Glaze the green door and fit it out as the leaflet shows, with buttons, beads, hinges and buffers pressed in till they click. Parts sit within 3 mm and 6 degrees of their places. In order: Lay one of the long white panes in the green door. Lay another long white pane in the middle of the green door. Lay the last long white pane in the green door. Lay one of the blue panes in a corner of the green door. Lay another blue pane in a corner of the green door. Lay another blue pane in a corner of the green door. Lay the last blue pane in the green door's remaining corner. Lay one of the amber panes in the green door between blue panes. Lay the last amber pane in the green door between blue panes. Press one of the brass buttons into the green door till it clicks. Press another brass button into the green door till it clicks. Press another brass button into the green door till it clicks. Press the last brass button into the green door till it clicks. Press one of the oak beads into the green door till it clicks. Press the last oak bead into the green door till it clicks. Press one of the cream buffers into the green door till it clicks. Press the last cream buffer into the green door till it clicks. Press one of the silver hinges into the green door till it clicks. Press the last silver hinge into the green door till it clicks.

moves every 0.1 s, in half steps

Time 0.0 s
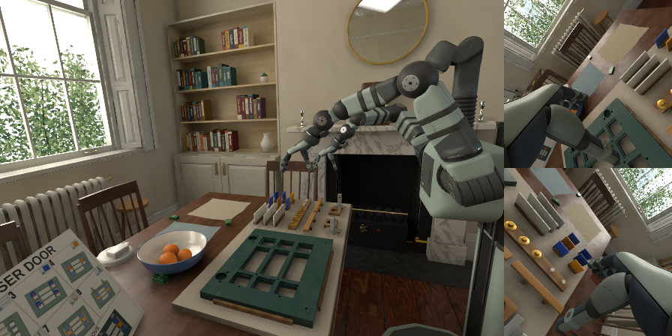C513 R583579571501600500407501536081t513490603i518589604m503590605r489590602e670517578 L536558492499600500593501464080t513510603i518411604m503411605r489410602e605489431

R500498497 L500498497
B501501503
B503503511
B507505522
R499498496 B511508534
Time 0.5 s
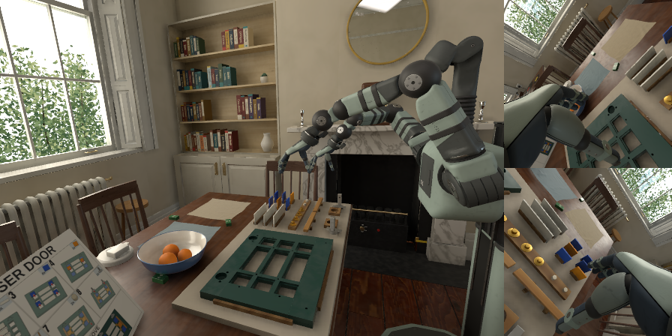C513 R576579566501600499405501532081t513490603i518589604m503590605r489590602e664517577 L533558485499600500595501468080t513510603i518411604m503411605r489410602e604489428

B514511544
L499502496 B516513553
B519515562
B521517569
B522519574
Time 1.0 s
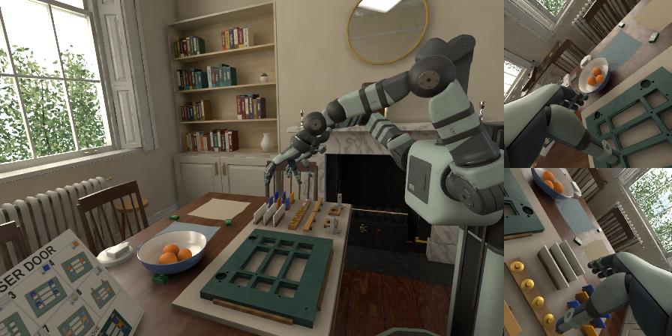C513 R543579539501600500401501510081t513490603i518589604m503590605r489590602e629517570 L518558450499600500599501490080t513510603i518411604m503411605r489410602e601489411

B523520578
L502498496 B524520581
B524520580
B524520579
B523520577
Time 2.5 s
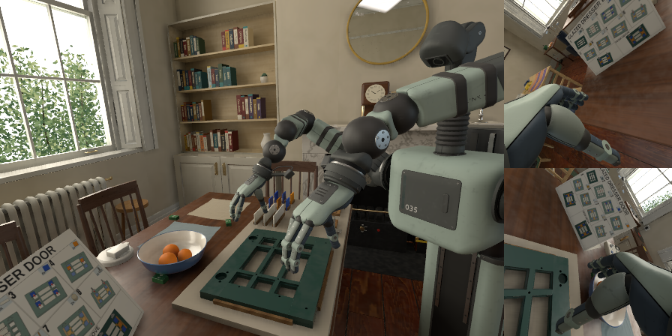C513 R493579440501600500411501455081t513490603i518589604m503590605r489590602e546517509 L520558352500600500589501545080t513510603i518411604m503411605r489410602e612489362

hold
hold
hold
hold
hold
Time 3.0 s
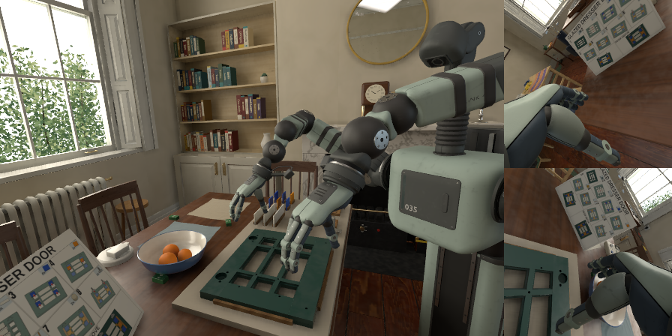C513 R493579440501600500411501455081t513490603i518589604m503590605r489590602e546517509 L520558352500600500589500545080t513510603i518411604m503411605r489410602e611489362

hold
hold
Rr500495501
Ri501500500m501500500r500472498
Ri502500500m502500500r501448478
Rr502453460
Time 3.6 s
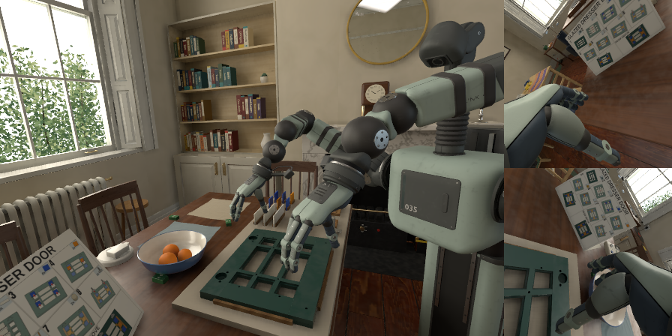C513 R493579440501600500411501455081t513490603i519589604m504590605r491561599e546517509 L520558352500600500589500545080t513510603i518411604m503411605r489410602e612489362

Rr501473458
Rr501493476
hold
Rr500500495
Re504490495
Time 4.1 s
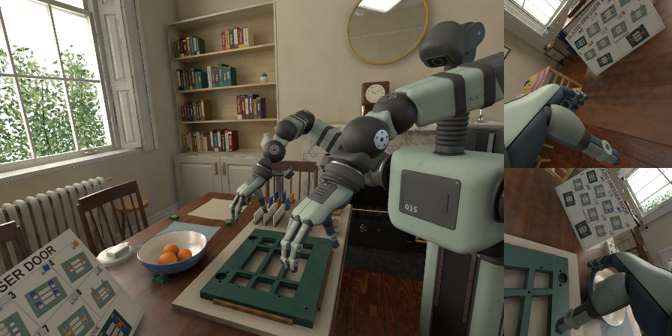C513 R493579440501600500411501455081t513489603i520589604m505590605r492534558e546517509 L520558352500600500589500545080t513510603i518411604m503411605r489410602e612489362

Re513472488
R503498498e522456479
Re527448473
Re529448469
Re529448465
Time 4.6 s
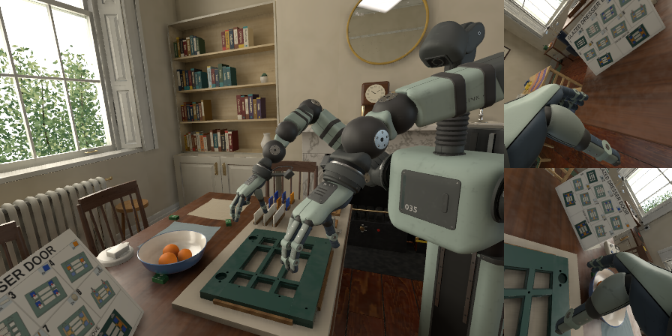C513 R493579440501600500411501455081t513489603i520589604m505590605r491534555e552506504 L520558352500600500589500545080t513510603i518411604m503411605r489410602e612490362

Re530450459
Re529452452
Re530454446
Re528458440
Re526464437
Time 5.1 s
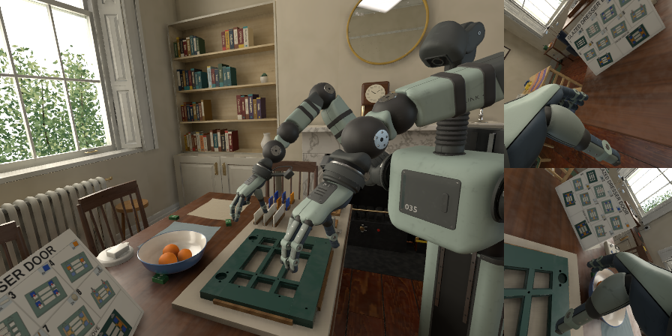C513 R493579440501600500411501455081t513489603i520589604m505590605r491534555e561494491 L520558352500600500589500545080t513510603i518411604m503411605r489410602e611489362

Re524468434
Re523474429
Re521480426
Re517486424
Re514492421
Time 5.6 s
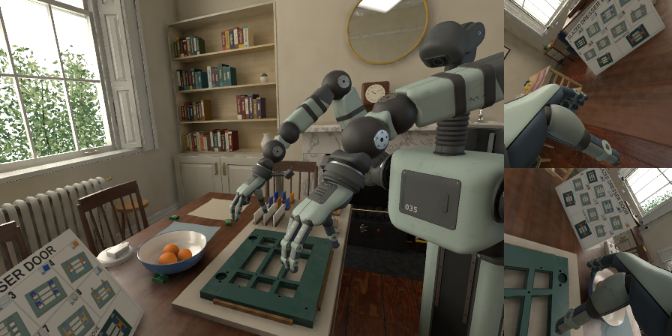C513 R493579440501600500411501455081t513489603i520589604m505590605r491534555e567487473 L520558352500600500589500545080t513510603i518411604m503411605r489410602e611489362

Re512498420
Re507504421
R502498499500498500500e503510422
Re501516423
R503500500t500501500i500496501m500499500e499522427
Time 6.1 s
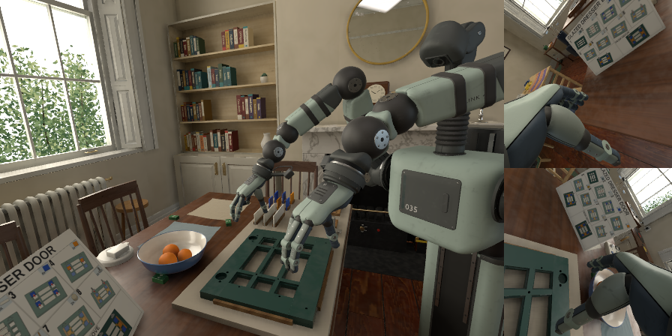C513 R493579440501600501411501455081t513489603i520589604m505590605r491534555e570488452 L520558352500600500589501545080t513510603i518411604m503411605r489410602e611489362

R500504517500504500500t500504501i500493501m500496500e491518457
R496510540500508500500t500507501i500490501m500492500e484508494
R491518570498514501500t500510501i500490500m500490500
R486526594498520501500t500511501i500490500m500489500
R484530605500522500500t500511500i500489500m500489500
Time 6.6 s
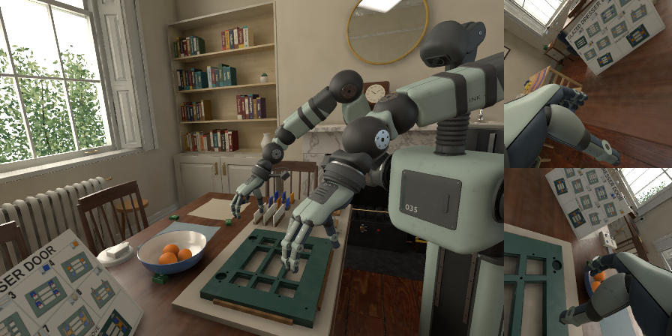C513 R491583453501600500407501464065t513500605i520575605m505579605r491534555e565490452 L520558352500600500589501545080t513510603i518411604m503411605r489410602e612489362

R488530607500522500500t500511500i500489500m500489500
R495526607501524502500t500510500i500489500m500489500
R503524606501524502500t500511500i500489500m500488500
R513524607501524502500t500510500i500489500m500488500
R520524606500526500500t500510500i500495500m500489500
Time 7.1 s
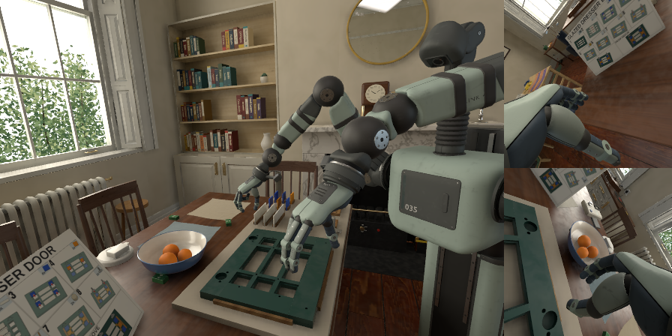C513 R491590481500600500401500484032t513515605i520558606m505561605r491534555e557492466 L520558352500600500589500545080t513510603i518411604m503411605r489410602e612489362

R529520605500526500500t500509500i500496500m500495500
R536518602501526502500t500504500m500497500
R546516598501526502500t500502499i500497499m500498499
R552516596500526500500t501510497i500494498m500494498r500500499e493508535
R558514594500526500500t500501500i501500500m500499500r501500500e485514523
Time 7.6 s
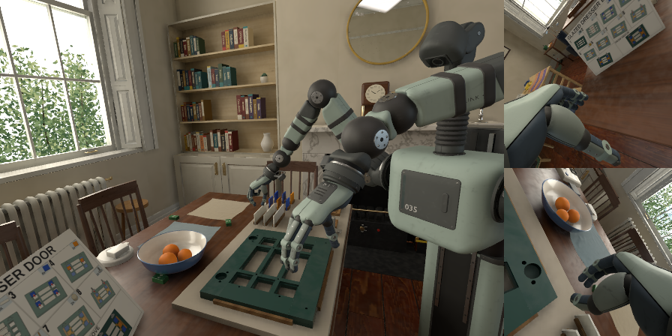C513 R501596508500600500400500508016t513524604i520553605m505554605r491534555e556494479 L520558352500600500589501545080t513510603i518411604m503411605r489410602e611489362

R559514593502526499500i500502501m500501501e483516524
R561512592500526500500i500503501r500500501e484516529
R563512590501526502500e490516541
R560524583501524502500e488522548
R551536574500522500500e475536548
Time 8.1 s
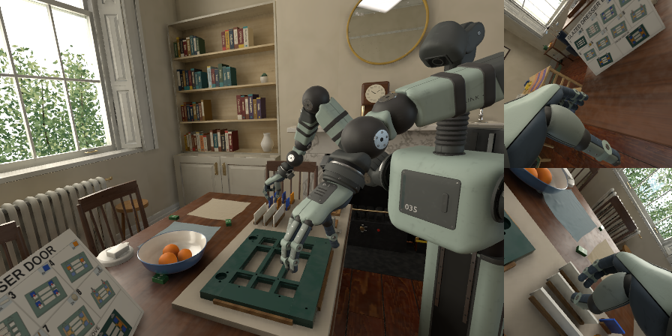C513 R516601532499600500405499531018t513524605i520554605m505554605r492534556e553498489 L520558352500600500589500545080t513510603i518411604m503411605r489410602e611489362

R535544551500516500500e473540541
R518546524
R506532505
hold
hold
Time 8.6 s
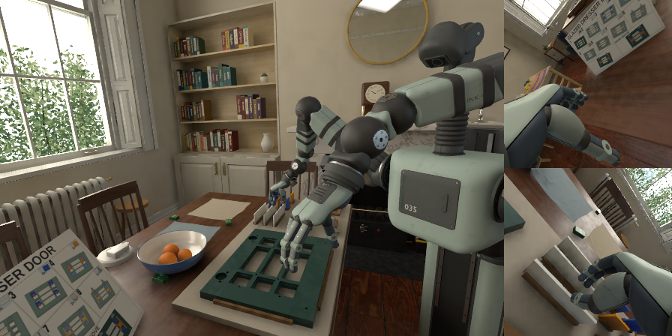C513 R521610539500600500407500538018t513524605i520554605m505554605r492534556e549505497 L520558352500600500589500545080t513510603i518411604m503411605r489410602e611490362

hold
hold
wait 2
R504496499
hold
hold
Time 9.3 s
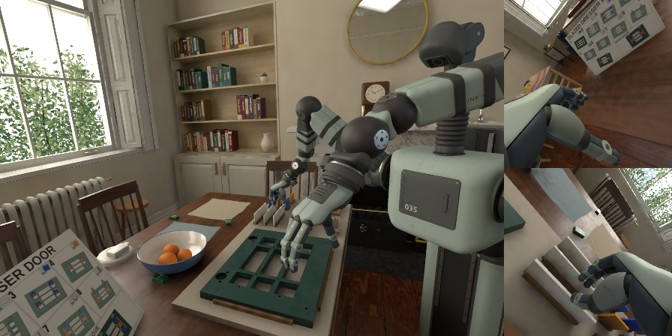C513 R521609539500600500407500538018t513524605i520554605m505554605r492534556e549505497 L520558352500600500589500545080t513510603i518411604m503411605r489410602e611490362

hold
R503514498
R505530496500502497500
R506536498
R505532496500502497500t500503500i500498500m500498500
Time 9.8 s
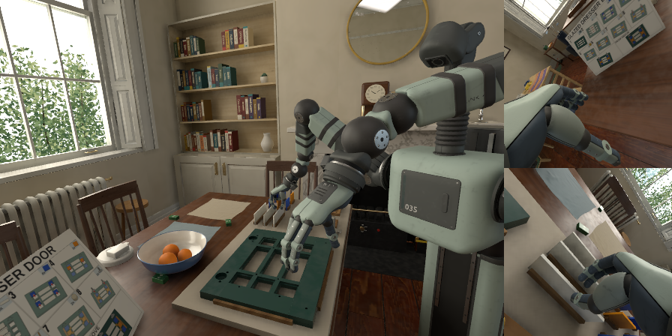C513 R522615538501600500408501539018t513524605i520554605m505554605r492534556e547508499 L520558352500600500589500545080t513510603i518411604m503411605r489410602e611490362

R505520496t500506500i500495500m500495500
R503508498i500495500m500494500
Rt500505500i500494500m500494500
R503500500t500505500i500494500m500494500
Rt500505500i500494500m500494500
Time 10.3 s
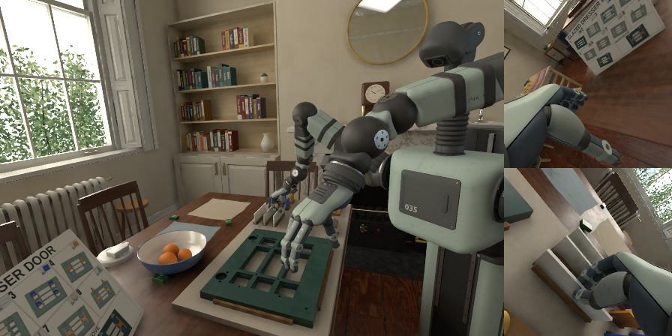C513 R522618538502600500408501539006t513530605i520548606m505548606r492534556e546510500 L520558352500600500589500545080t513510603i518411604m503411605r489410602e611490362

Rt500505500i500494500m500494500
Rt502517493i498492496m499492495r500500499
Rt505533480i496485491m499485489r500500497
Rt508543467i494479487m498480484
Rt507541469
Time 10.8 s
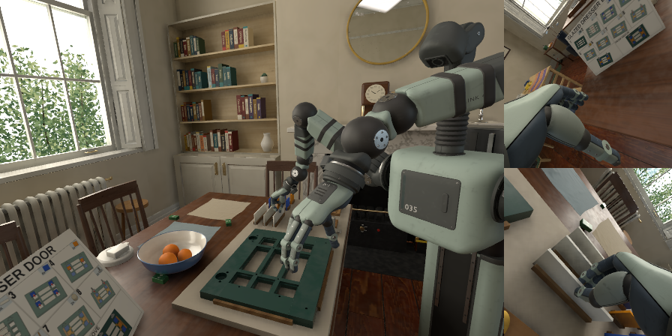C513 R522618538502600500408502539000t513534604i519545605m504545605r492534553e546510500 L520558352500600500589500545080t513510603i518411604m503411605r489410602e611490362

Rt507540470i495477487m499478485r500500498
Rt507540471r500500498
R503496498r500500498
R505496496
Rr500500498
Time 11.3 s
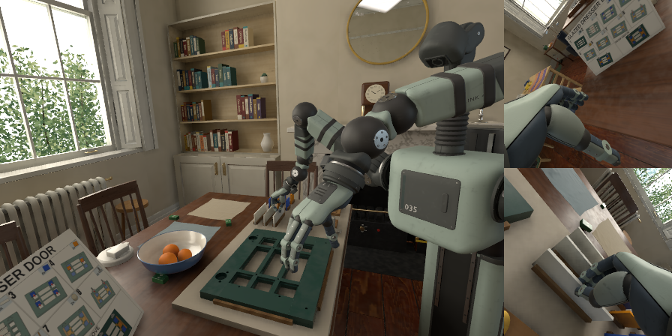C513 R522618538502600500408501539000t513534604i520545605m505545605r492534551e546510500 L520558352500600500589500545080t513510603i518411604m503411605r489410602e611490362

hold
hold
R503474498499500498500r500501498
R503452490496500495500
R504448458496500488500
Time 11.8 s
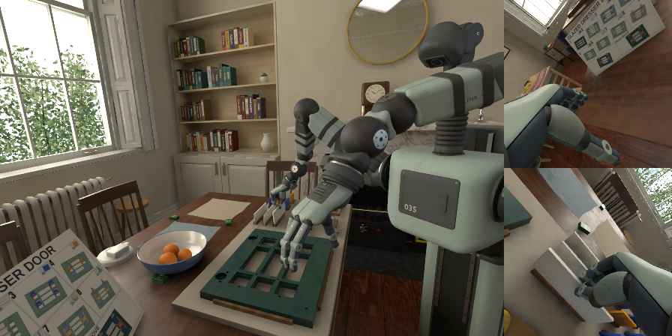C513 R522613537503600499408503539000t513534604i520545605m505545605r492535548e547506497 L520558352500600499589500545080t513510603i518411604m503411605r489410602e612490362

R504458420494500482500
R504472399492500476500r500501499
R502484393492500476500
R503490392491500477500
R506492392490502475500
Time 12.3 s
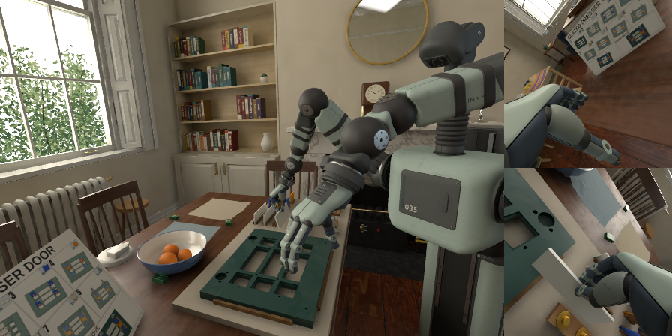C513 R523606509524597492411526538000t513534604i520545605m505545605r492536547e547500469 L520558352500600500589500545080t513510603i518411604m503411605r489410602e611490362

R506492392491502474500
R506494392492500476500
R504496389491500477500e520508414
R505498390490500475500e521512426
R503500392490500475500
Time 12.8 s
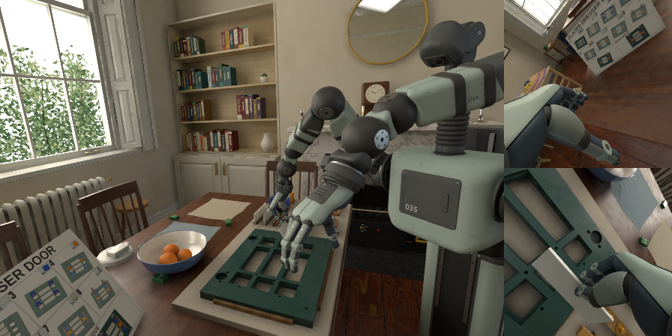C513 R524606480546588484420548536000t513534604i520545605m505545605r492536547e552501445 L520558352500600500589500545080t513510603i518411604m503411605r489410602e611489362

R503502392490502475500
R505504390490502475500
R505506390491500474500e509500486
R505510393492500476500e500502497
R503512402492502479500e489510498
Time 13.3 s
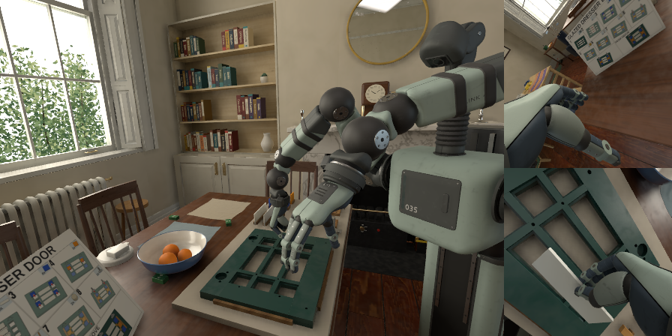C513 R525607454562575478432566533000t513534604i520545605m505545605r492536547e556502438 L520558352500600500589501545080t513510603i518411604m503411605r489410602e612490362

R505518425492502481500e479518495
R503520449493500487500e476520498
R502514476
R503504493499500498500
hold
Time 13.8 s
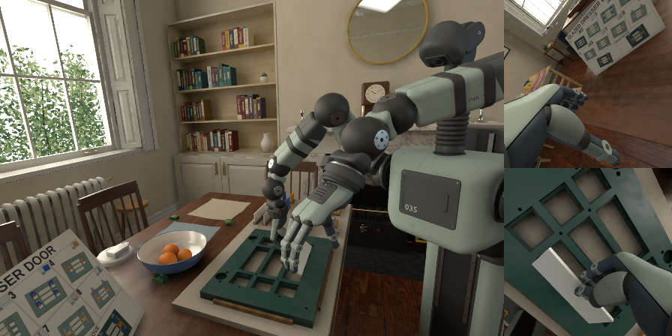C513 R525611442569568475439574530000t513534604i520545605m505545605r492536547e552505437 L520558352500600500589500545080t513510603i518411604m503411605r489410602e612489362

R503498500
hold
hold
R500500500t506539472
R500500503
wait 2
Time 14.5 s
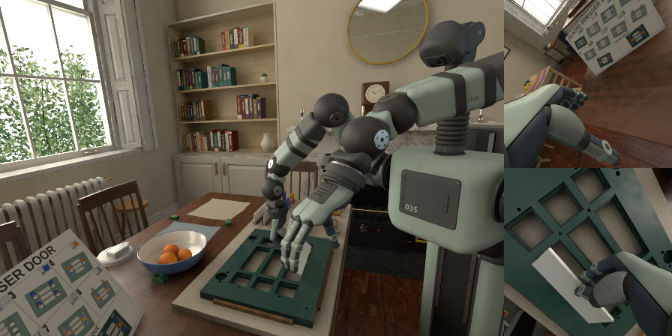C513 R525611443569568475439573530000t513534604i520545605m505545605r492536547e552505437 L520558352500600500589500545080t513510603i518411604m503411605r489410602e612489362

hold
R500504500500500503500
R498508501500498507500
R500510503500498507500
R500510503500498507500
R500508500
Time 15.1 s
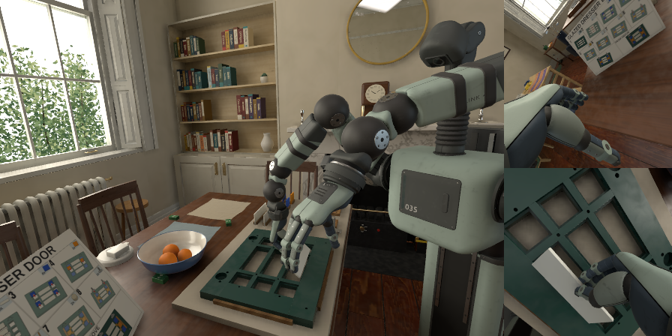C513 R525613443567570476436571530000t513534604i520545605m505545605r492536547e552506436 L520558352500600500589500545080t513510603i518411604m503411605r489410602e612489362

R500508500
R502508499
R502508496
R501506494
R501504494t504532482i496482491m499483490
